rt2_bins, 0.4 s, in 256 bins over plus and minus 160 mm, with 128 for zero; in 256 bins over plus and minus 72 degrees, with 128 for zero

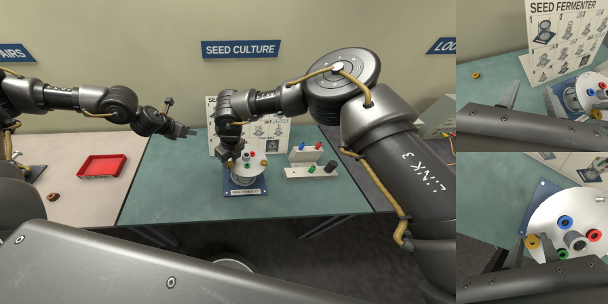R 496 83 166, 0 0 -100, 78 -62 0, 35. L 577 280 245, 67 -23 -71, -33 -94 0, 49. Base. Camera 126 16 686, 63 13 -76, 20 -98 0

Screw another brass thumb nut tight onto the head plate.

0 128 128 128 128 128 173 200 128 128 128 128 128 128 142 128 128 128
